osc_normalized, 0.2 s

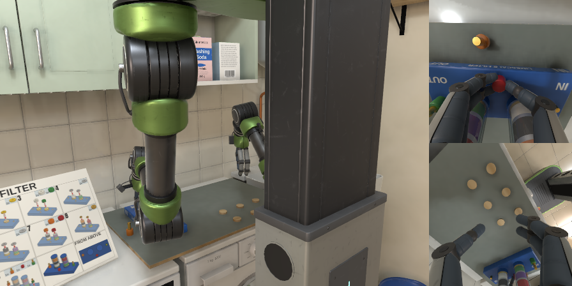R 442 -295 190, 0 0 -100, -87 49 0, 52, tips 0 -35 145, 12 34 147, -12 34 146. L 589 58 62, -1 -1 -100, 100 -7 -1, 11, tips 0 15 143, 12 -13 145, -12 -15 145. Base. Camera -446 494 546, 78 -59 -21, -60 -80 -3

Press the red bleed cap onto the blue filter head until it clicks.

[0.003, 0.000, -0.001, 0.000, 0.000, 0.000, 0.16, 0.000, 0.000, 0.000, 0.000, 0.000, 0.000, 0.000, 0.000, 0.000, 0.002, 0.001, 0.017, 0.000, 0.000, 0.000, 1.00, 0.000, 0.000, 0.000, 0.000, 0.000, 0.000, 0.000, 0.000, 0.000, 0.000, 0.000, 0.000]
